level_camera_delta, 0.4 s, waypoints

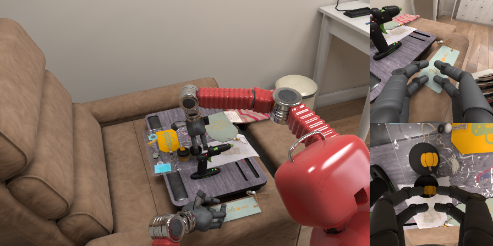R -5 878 1000, 11 99 1, -14 0 99, 20, tips 18 -20 130, 18 16 130, -18 12 129, -18 -14 129. L 41 864 682, 61 50 62, 71 1 -70, 9, tips 18 13 146, 18 -13 147, -18 -13 146, -18 12 146. Camera 990, -4 60 80, 100 7 0

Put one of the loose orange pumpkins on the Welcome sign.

R500493501500500500485t500504499i500495499m500498500r500502500 L499504500499500500499t500500500i500500500m500499501r500502501
